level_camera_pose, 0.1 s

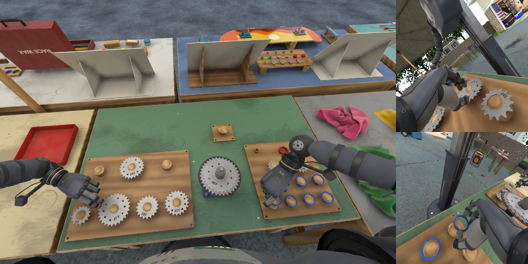R 275 664 168, 13 96 -23, -81 -3 -58, 25, tips 16 20 107, 17 73 108, 6 45 63, -10 43 56, -22 41 51. L -359 660 160, 54 82 -19, -75 57 33, 19, tips 15 -30 124, 24 -64 126, 7 -64 125, -10 -40 66, -21 -39 60. Base. Head -5 55. Camera 720, 0 82 57, 100 0 0
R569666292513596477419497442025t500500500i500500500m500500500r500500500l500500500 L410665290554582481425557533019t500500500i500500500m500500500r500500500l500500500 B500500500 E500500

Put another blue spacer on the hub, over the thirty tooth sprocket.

R561657294512597477419496442009t500505498i500495498 Li500499500
